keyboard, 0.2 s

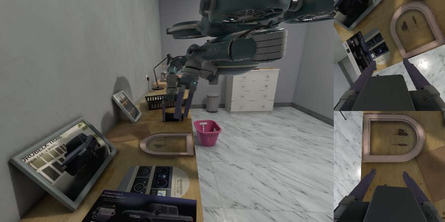R 10 334 838, -5 92 -39, -98 3 19, 80. L 44 211 571, -27 94 -18, 46 29 84, 80. Camera 409, -2 32 95, 100 5 0

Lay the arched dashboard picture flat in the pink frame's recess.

R> d2 f27 s13 k1 q3 j1 L> d7 f23 s19 k3 e8 j2
